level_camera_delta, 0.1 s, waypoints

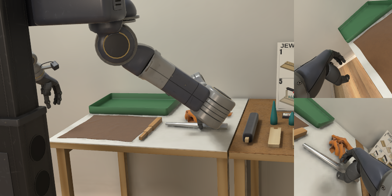R 177 477 1518, 8 98 19, 34 -20 92, 38, tips 15 20 124, 24 73 125, 6 73 125, -10 40 66, -21 39 60. L -408 399 1652, 0 100 0, -33 0 -94, 43, tips 15 -18 124, 24 -76 125, 6 -76 125, -10 -40 66, -21 -39 60. Base. Camera 1281, -2 24 97, 100 7 0

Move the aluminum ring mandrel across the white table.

R500504501501500500500t500501500i500499500m500499500r500500500l501500499 L500500500500500500501t500500500i500501500m500500500r500500499l501500499 B500500500
